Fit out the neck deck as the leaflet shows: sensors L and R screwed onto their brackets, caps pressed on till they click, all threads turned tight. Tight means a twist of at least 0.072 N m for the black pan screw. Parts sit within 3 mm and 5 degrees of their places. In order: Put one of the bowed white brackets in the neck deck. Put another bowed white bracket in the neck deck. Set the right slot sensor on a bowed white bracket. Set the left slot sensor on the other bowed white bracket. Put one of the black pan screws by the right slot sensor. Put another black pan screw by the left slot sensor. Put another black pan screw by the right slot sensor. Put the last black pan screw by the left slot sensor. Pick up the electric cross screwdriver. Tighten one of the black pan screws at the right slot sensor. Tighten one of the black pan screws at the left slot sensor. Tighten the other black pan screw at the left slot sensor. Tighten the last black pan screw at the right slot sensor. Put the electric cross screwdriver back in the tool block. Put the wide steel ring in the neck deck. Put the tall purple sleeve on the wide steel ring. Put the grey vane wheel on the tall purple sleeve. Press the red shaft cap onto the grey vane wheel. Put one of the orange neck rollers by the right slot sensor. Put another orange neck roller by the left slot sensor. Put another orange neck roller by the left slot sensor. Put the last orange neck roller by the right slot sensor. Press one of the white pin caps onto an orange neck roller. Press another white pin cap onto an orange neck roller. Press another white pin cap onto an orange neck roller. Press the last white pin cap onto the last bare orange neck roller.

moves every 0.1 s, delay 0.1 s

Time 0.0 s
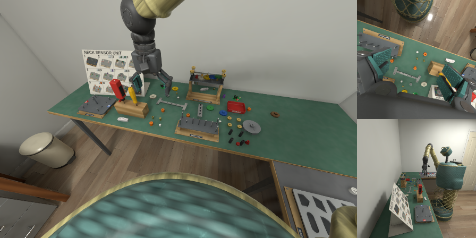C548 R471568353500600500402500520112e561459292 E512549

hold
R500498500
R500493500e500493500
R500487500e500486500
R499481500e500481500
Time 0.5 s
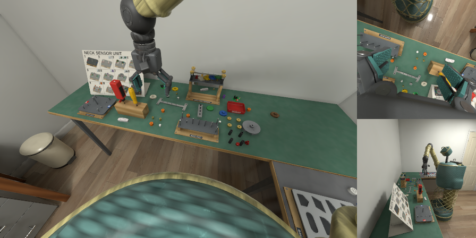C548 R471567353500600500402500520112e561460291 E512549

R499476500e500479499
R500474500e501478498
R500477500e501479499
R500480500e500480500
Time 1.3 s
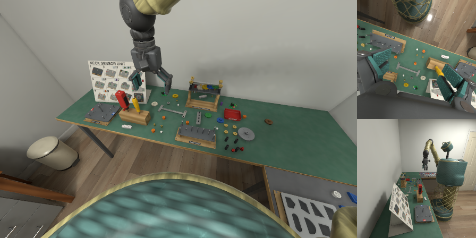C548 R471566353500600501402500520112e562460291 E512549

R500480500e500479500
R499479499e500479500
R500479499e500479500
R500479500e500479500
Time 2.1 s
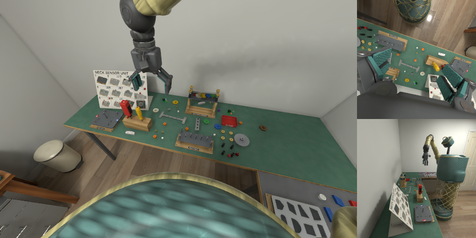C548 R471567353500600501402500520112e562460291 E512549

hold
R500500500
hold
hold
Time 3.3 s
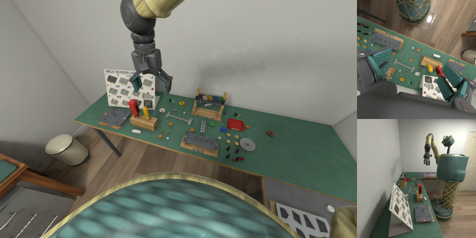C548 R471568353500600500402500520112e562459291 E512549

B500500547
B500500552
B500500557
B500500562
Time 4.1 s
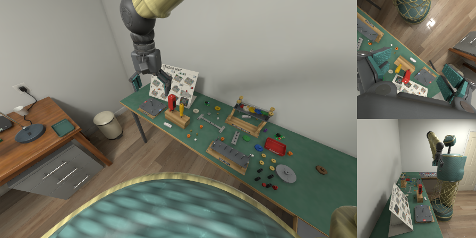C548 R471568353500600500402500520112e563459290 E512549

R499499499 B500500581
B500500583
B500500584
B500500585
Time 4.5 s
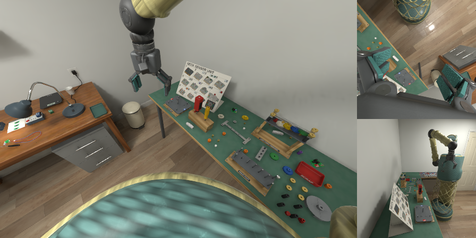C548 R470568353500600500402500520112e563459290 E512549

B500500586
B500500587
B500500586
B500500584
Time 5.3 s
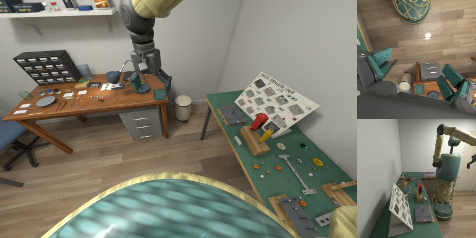C548 R470568353500600500402500520112e563459290 E512549

R500500500 B500500571
B500500567
B500500562
B500500558
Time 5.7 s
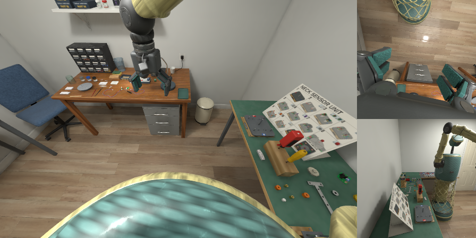C548 R471568353500600500402500520112e562459290 E512549

B500500553
B500500547
B500500541
R501500500 B500500535
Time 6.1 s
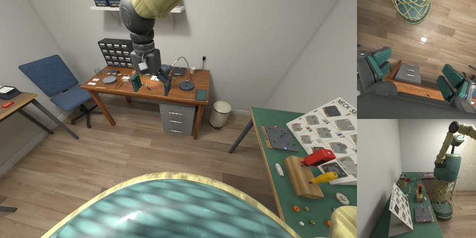C548 R471568353500600500402500520112e562459291 E512549

B500500528
B500500522
R501499499 B500500515
B500500508
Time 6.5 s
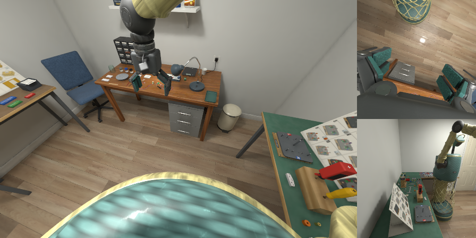C548 R471568353500600500402500520112e561459291 E512549

R501500500 B503500503
B512500500
B526500499
B540500499
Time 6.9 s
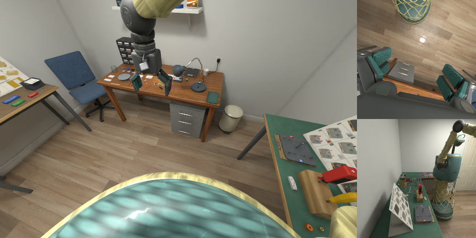C548 R471567353500600501402500520112e561459292 E512549

B551500499
B557500499
B559500500
B556500500
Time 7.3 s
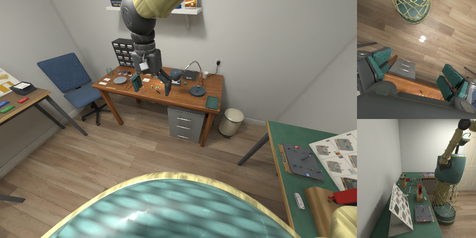C548 R471568353500600501402500520112e560459288 E512549

B550500500
B540500499
B526500500
B512500499
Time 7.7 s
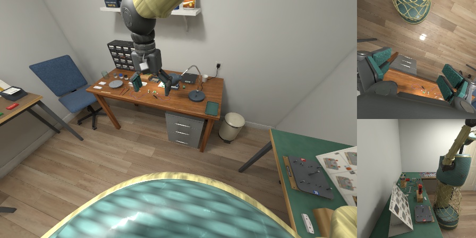C549 R471568353500600500402500520112e561459289 E512549

B503500495
B500500488
B499500479
R502500501 B499500469
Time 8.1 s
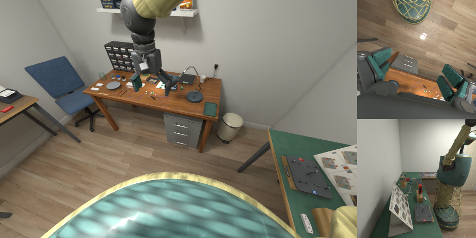C548 R471568353500600501402500520112e561459292 E512549

B500500460
R501499499 B500500452
B499500445
B499500439
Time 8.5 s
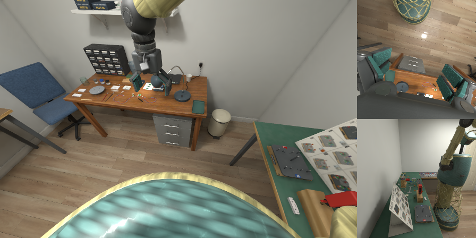C548 R471568353500600500402500520112e560459293 E512549

B500500433
B500500427
R501500500 B500500423
B500500420
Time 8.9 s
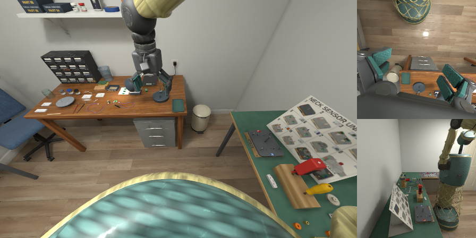C548 R471568353500600500402500520112e559459293 E512549

B500500418
B500500417
B500500417
B500500418
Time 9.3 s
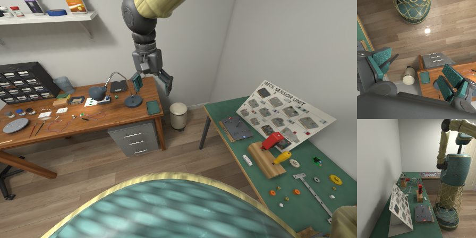C548 R472568353500600500402500520112e559459294 E512549

B500500420
B500500424
B500500428
B500500432
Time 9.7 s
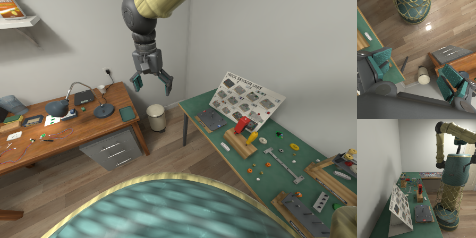C548 R472568353500600500402500520112e560459293 E512549

B500500438
B500500445
B500500452
B500500460
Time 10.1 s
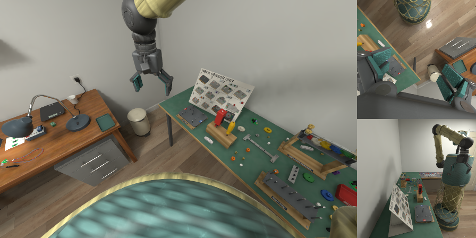C548 R472568353500600500402500520112e560459293 E512549

R498500500 B500500469
B500500478
B500500486
R499500500
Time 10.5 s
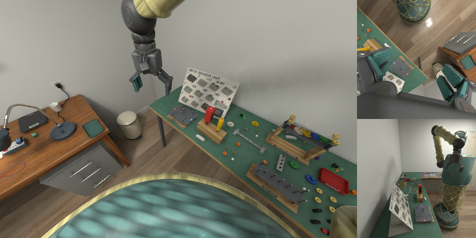C548 R471568353500600500402500520112e561459292 E512549

hold
hold
hold
hold
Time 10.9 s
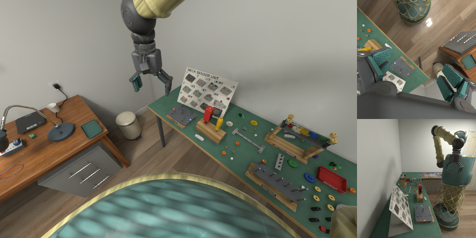C548 R471568353500600500402500520112e561459292 E512549

hold
E488498
E461495
E427491
E399487
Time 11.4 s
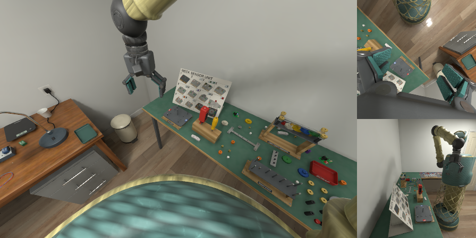C548 R461568350500600501401500512112e556459297 E507548

E387485
E396486
E423490
hold
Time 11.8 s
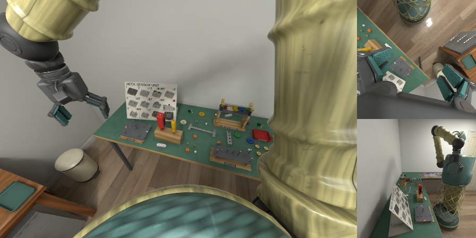C544 R414569322500600501405500468112e523460315 E482545

hold
hold
hold
hold
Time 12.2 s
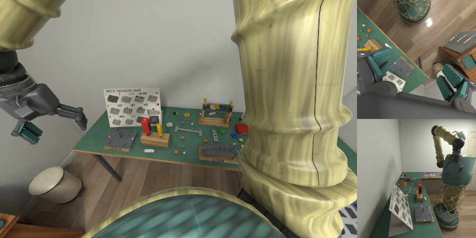C544 R405569312500600501409500458112e514461317 E476544

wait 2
R506505507500495500460
R513511514500490500460
R520517522499486500460
R523520526499484500460e519514532
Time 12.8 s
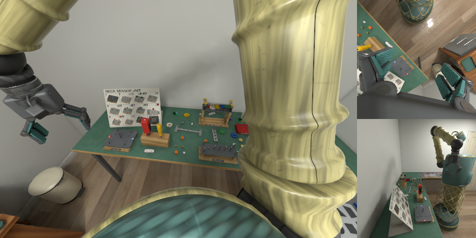C544 R408571315500600501413500451099e516462320 E476544

R524521527500482500460e521516533
R524521527500482500500e521516531
R524520526500482500500e522516529
R524520527500482500500e522517527
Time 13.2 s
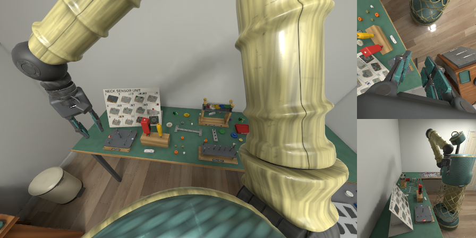C544 R418580327500600500428500431033e525468334 E476544

R524520527501482500500e522518526
R524520527501482500500e522519526
R524520526500482500500e523519525
R524521526500483499500e523520523
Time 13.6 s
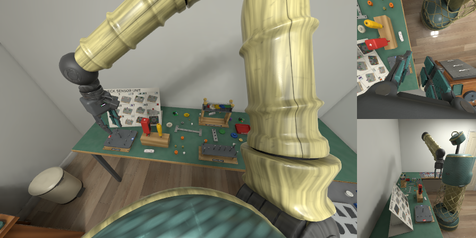C544 R428589338499600500449500414034e535476346 E476544

R524520527500483499500e523521522
R524520526500482500500e524521521
R522520524500483500500e523520519
R521521522501485500500e520519516
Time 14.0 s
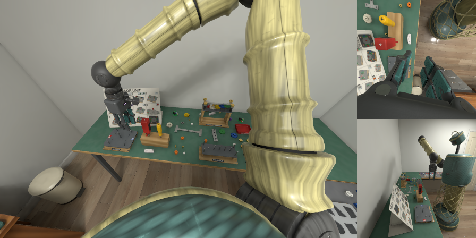C544 R438598350500600499474499404034e545485356 E476544

R517524519501487500500e514519515
R513528516500490500500e508518514
R509537510500493500500e498518514
R505545505e489518514
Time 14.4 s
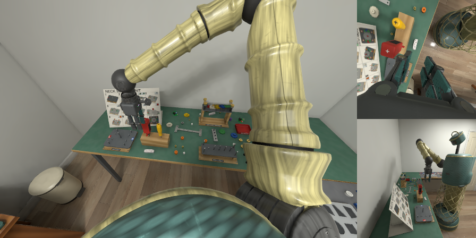C544 R445608359500600499493499400034e551494363 E476544

R502551501e481519514
R500553500e477520513
R500553500501500500500e476522513
R500552500e476523513
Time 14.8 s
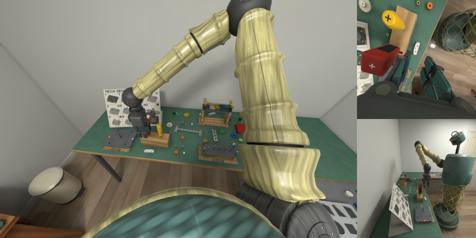C544 R447629360500600499496499400034e545502369 E476544

R501552499e474524512
R500552499e475525512
R500547499e478525511
R500539499e480521508
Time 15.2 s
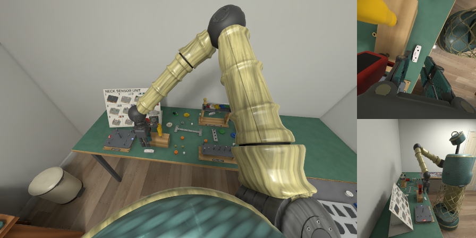C544 R447652360500600500496500400034e534513375 E476544

R501527500e487515505
R500517500
R500508500
R500503500
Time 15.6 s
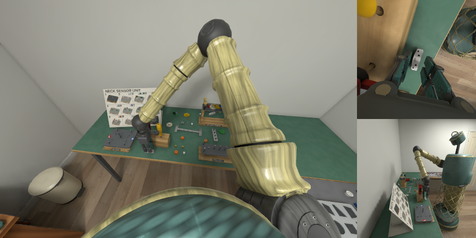C544 R447665360500600500496500400034e528520377 E476544

hold
R500500499
hold
hold
R499507500
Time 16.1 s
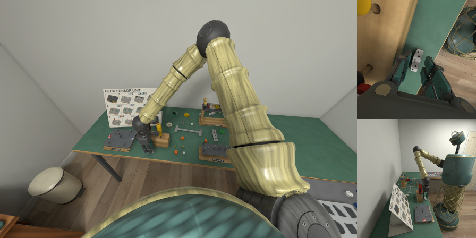C544 R447666360500600500496500400034e527520377 E476544

R498514499500499500500
R498516499
R499512500
R500506500e498505502
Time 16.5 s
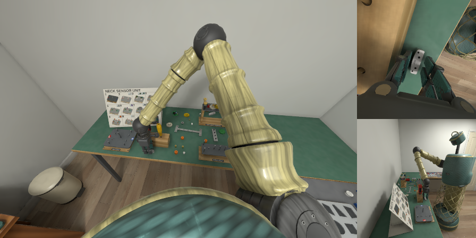C544 R446670360500600500497500400034e524523378 E476544

Re501503502
R500500500
hold
R500500499500500500467
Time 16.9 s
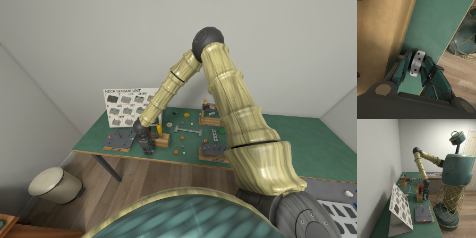C544 R446672360500600500497500400034e524525379 E476544

hold
R500500500
hold
hold
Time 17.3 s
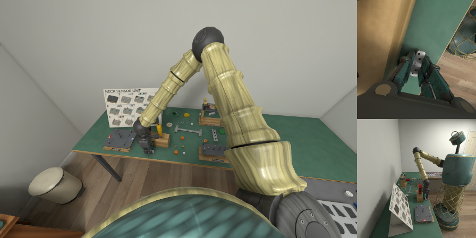C544 R446672360500600500497500400020e524525379 E476544

hold
R500485500
R499469500e513482494
R495456497500497499500e516477492
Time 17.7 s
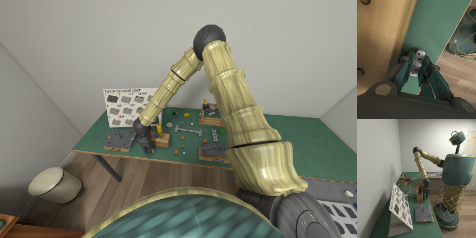C544 R446668360499600500497500400020e525523378 E476544

R489454493500494499500e512478491
R478465491500489500500
R469480488499484500500
R464492487499481499500
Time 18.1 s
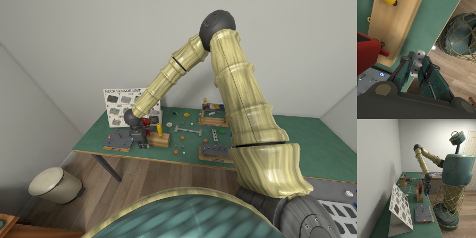C544 R440652357500600500509500400020e529514375 E476544

R463496489500481500500e474510500
R464498492500482501500e476513501
R464498494500482501500e476513501
R464498497500481501500e476514500
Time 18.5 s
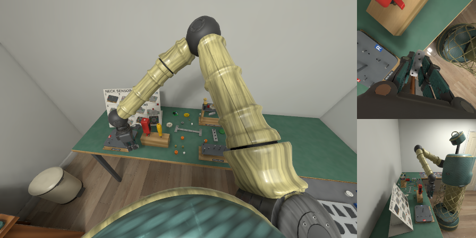C544 R424650353501600500536500407020e518518374 E476544

R463498500500481501500e477515500
R463498504500481500500e478516500
R464497508500482500500e479516500
R466498512500482501500e482518501
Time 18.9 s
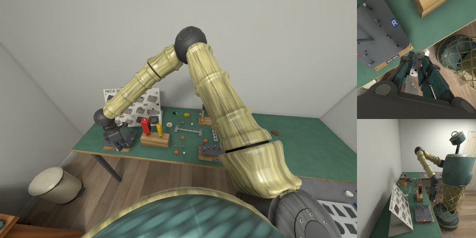C544 R409649354501600500561499421020e508524374 E476544

R468498516500482501500e484518501
R470498520500481501500e486517501
R471498523501481501500e487517501
R474498526501482501500e489519502
